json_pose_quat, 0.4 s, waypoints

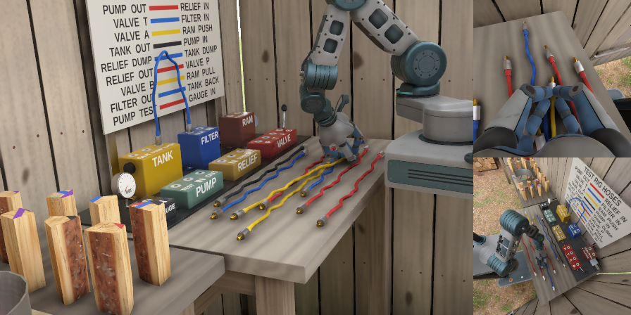R 399 -127 25, -6 -66 -75, -64 60 -48, 13, tips 0 -11 158, 13 0 158, 0 21 157, -19 0 155. Base. Camera -335 1281 445, 62 -74 -26, -78 -63 -7
{"arm": {"position": [0.399, -0.127, 0.025], "rotation": [0.151, 0.311, -0.881, 0.323], "gripper": 0.013, "thumb": [0.000, -0.011, 0.158], "index": [0.013, 0.000, 0.158], "middle": [0.000, 0.021, 0.157], "ring": [-0.019, 0.000, 0.155]}, "base": [0.000, 0.000, 0.000]}

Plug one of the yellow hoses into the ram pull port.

{"arm": {"position": [0.398, -0.129, 0.024], "rotation": [0.156, 0.311, -0.880, 0.324], "thumb": [0.000, -0.008, 0.158], "index": [0.004, 0.000, 0.158], "middle": [0.000, 0.023, 0.158], "ring": [-0.022, 0.000, 0.157]}}
